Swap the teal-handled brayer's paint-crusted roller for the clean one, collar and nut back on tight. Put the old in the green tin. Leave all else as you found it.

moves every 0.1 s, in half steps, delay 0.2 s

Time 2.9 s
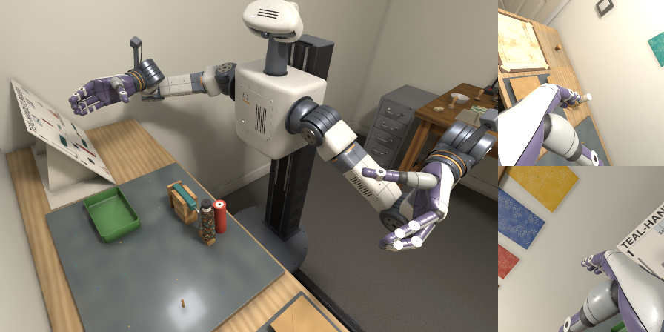C539 R410581408521504402402499479096t515488623i521606624m504606625r487607622l472604602e402624526 L554583326401512496491463593096t515512623i521394624m504394625r487393622l472396602e613646378

hold
R500496500 L500496500
R500486500e500486500 L500486500e500486500
R500474500e500472500 L500474500e500474500
R500460500e500462500 L500462500e500462500
R501452502e499456498 L500452500e500454497
R500448500e497452497 L500446500e501448494
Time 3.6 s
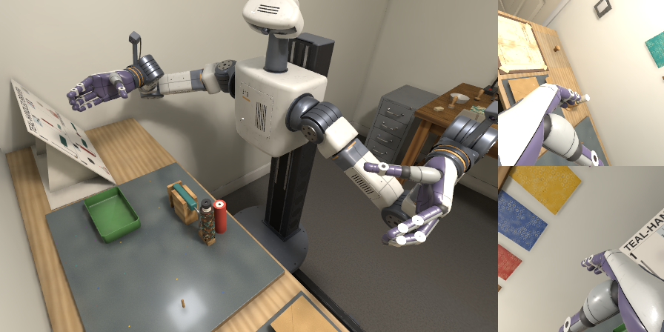C539 R410577407521504402402499479096t515488623i521606624m504606625r487607622l472604602e402621526 L554579326401512496491463593096t515512623i521394624m504394625r487393622l472396602e613643378

R500452500e499454498 L500452500e500454497
R500458500e500458500 L500458500e500458500
R500458500e500458500 L500458500e500458500
R500460500e500460500 L500460500e500460503
R500456500e500456500 L500456500e500456500
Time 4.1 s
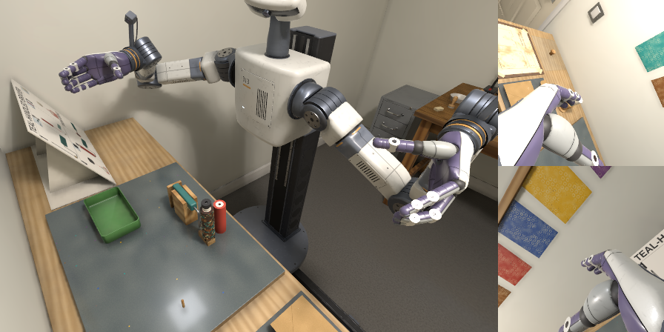C539 R410564408521504402402499479096t515488623i521606624m504606625r487607622l472604602e402609525 L554566326401512496491463593096t515512623i521394624m504394625r487393622l472396602e613631377

R500456500e500456500 L500456500e500456500
R500458500e500458500 L500458500e500460500
R500458500e500458500 L500458500e500460500
R500458500e500458500 L500460500e500460500
R500460500e500460500 L500460500e500460500
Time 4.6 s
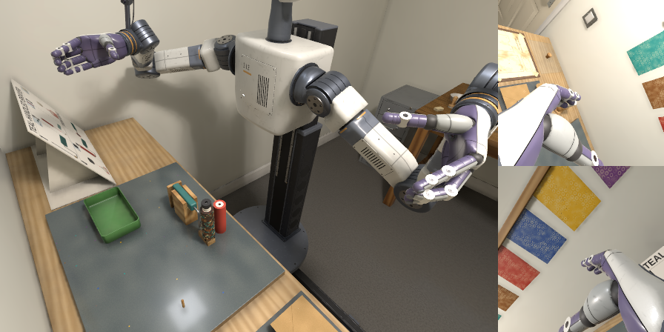C539 R410553408521504402402499479096t515488623i521606624m504606625r487607622l472604602e402598525 L554555326401512496491463593096t515512623i521394624m504394625r487393622l472396602e613620377

R500464500e501462502 L500462500e500462503
R500468500e503462503 L500466500e499464506
R500476500e502470506 L500476500e499474508
hold
R500498500
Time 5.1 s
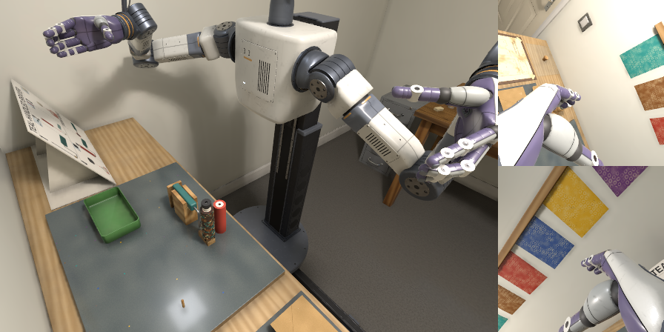C539 R410543408521504402402499479096t515488623i521606624m504606625r487607622l472604602e402587525 L554545326401512496491463593096t515512623i521394624m504394625r487393622l472396602e613609378

hold
hold
hold
hold
B500504500
B500515500
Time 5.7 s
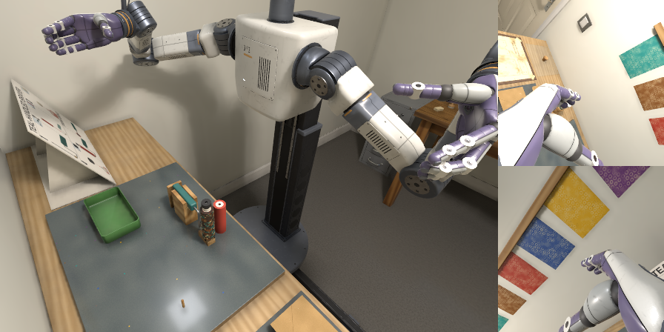C539 R410543408521504402402499479096t515488623i521606624m504606625r487607622l472604602e402586526 L555545326401512496491463593096t515512623i521394624m504394625r487393622l472396602e613608378

B500530500
B500544500
B500553500
B500557500
B500553500
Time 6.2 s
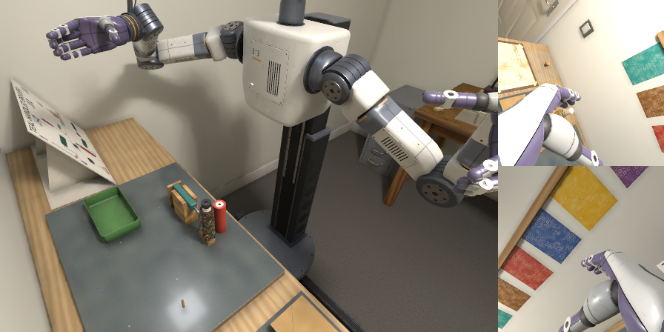C539 R418543397521503402402499479096t515488623i521606624m504606625r487607622l472604602e409586517 L563545315401512495491463593096t515512623i521394624m504394625r487393622l472396602e620608370

B500546500
B500535500
B500520500
hold
hold
